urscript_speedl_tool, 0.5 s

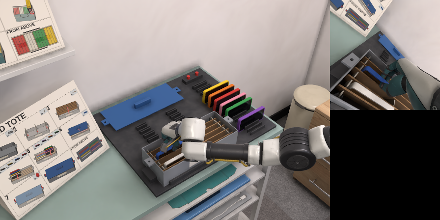R 18 1016 939, 7 99 15, -60 -7 79, 6, tips 15 37 124, 24 59 125, 5 58 124, -10 42 57, -20 38 54. Base. Camera 1106, -1 67 75, 100 1 0

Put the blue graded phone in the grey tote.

speedl(in_tool([0.000, 0.000, 0.001, 0.00, 0.00, 0.00]), a=5)
rq_move(220)
set_thumb([-0.012, -0.090, 0.049])
set_index([0.009, 0.054, 0.022])
set_middle([-0.002, 0.048, 0.023])
set_ring([0.000, 0.000, 0.000])
set_little([0.000, 0.000, 0.000])
set_base([0.000, 0.000, 0.000])
